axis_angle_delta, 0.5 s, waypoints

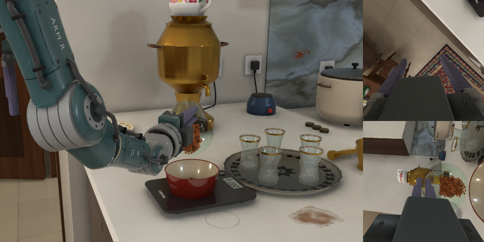R 464 -251 188, 99 3 10, 10 5 -99, 8. L 241 -1 219, 0 0 -100, 0 -100 0, 80. Camera -350 -593 419, 88 40 -27, 41 -91 1

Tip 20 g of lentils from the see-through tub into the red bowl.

right position: 0.0 0.0 0.1; rotation: 0.41 -0.91 -0.04 0.2; gripper: 0.0
left position: 0.0 0.0 0.0
